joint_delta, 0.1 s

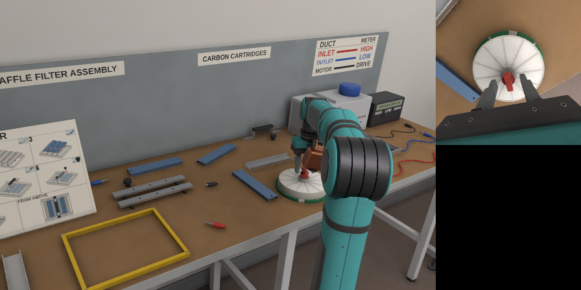R joints 56 -2 105 0 77 168, 381 -474 78, 0 0 -100, -69 -72 0, 48. Base. Camera -129 664 743, 56 -70 -44, -77 -64 4

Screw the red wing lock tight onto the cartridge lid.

R500499500500501357500 B500500500
